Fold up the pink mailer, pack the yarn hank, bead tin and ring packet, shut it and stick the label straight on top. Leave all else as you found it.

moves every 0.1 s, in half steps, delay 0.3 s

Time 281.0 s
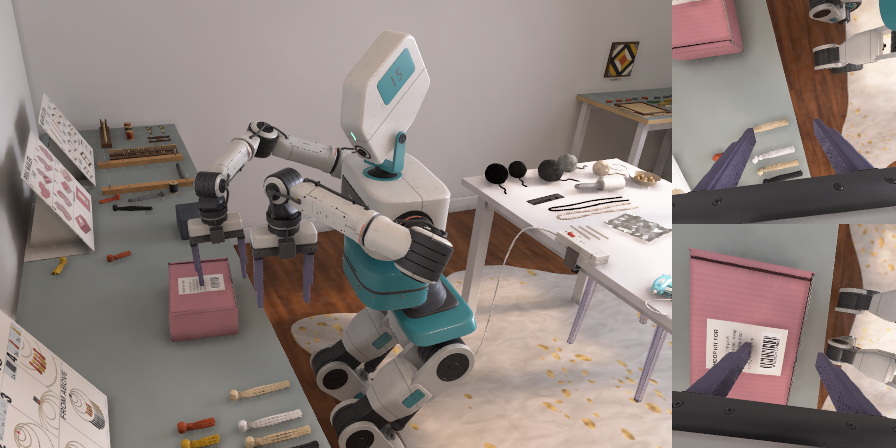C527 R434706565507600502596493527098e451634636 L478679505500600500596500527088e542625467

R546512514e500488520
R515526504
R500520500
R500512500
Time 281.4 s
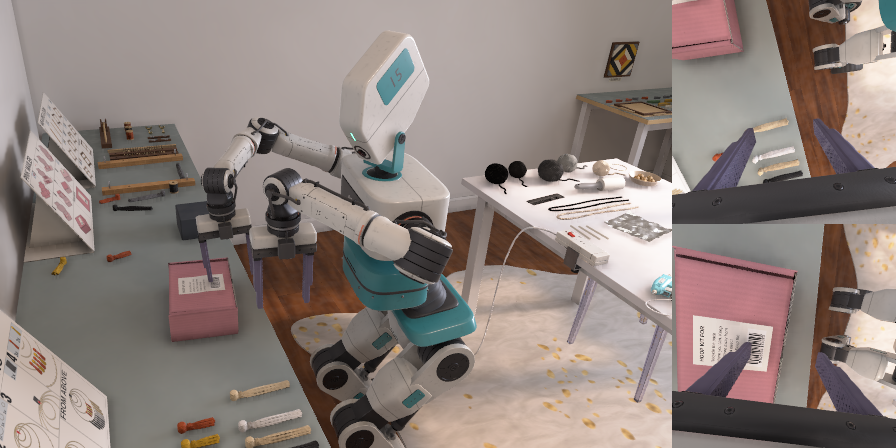C527 R443704568508600502596492528098e451631640 L478679505500600500596500527088e542625467

R500512500
hold
hold
R499486503501500497500
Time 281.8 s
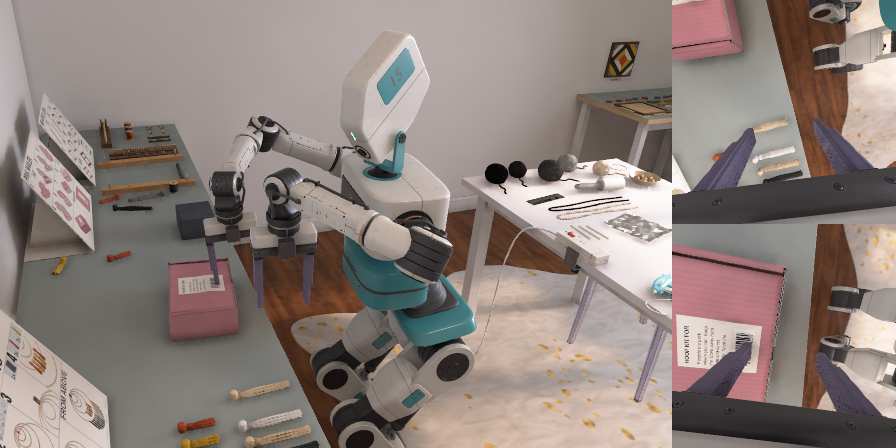C527 R444706568507600502596493527097e451631640 L478679505500600500596500527088e542625467

R497460504500500500500
R493436510499498503500
R491424519498494505500
R486416526497488508500
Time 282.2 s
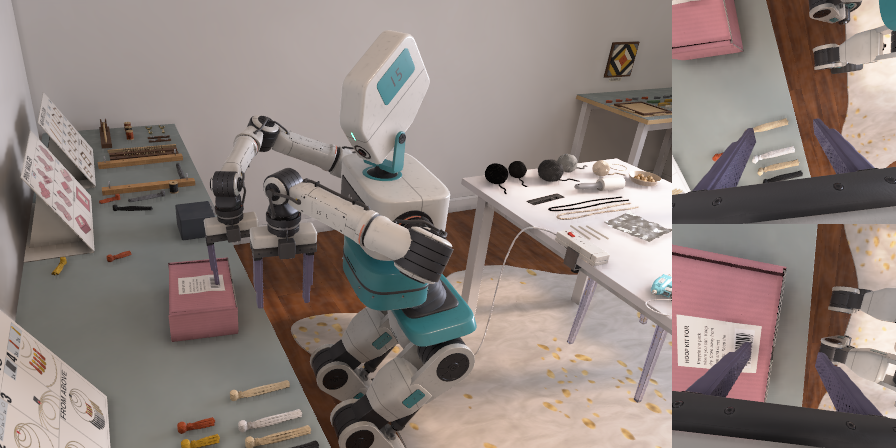C527 R443704568507600502596493527098e452630641 L478680504500600500596500527088e542625467

R480410534498484510500
R480408538499482512500e521458536
R481414535496484511500e522460534
R488446521498490505500e514480520
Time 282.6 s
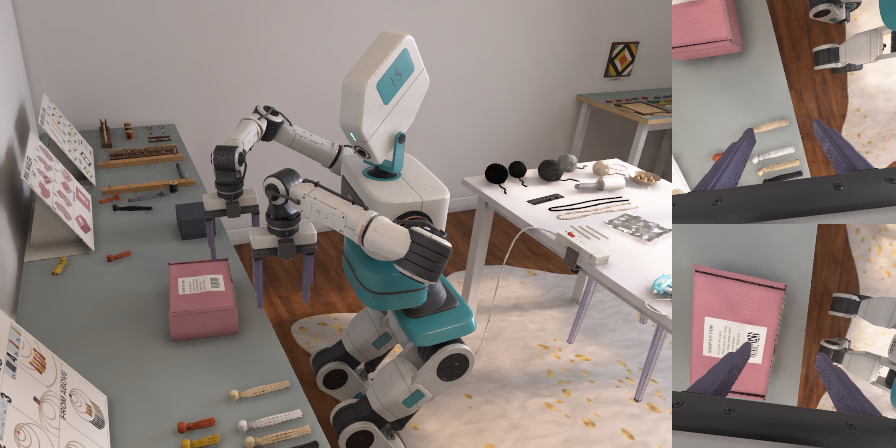C527 R441686573501600500594499534098e455622648 L478679505500600500596500527088e542625467

R496484506501496502500e504496503
hold
R500502500
R498508496500502500500
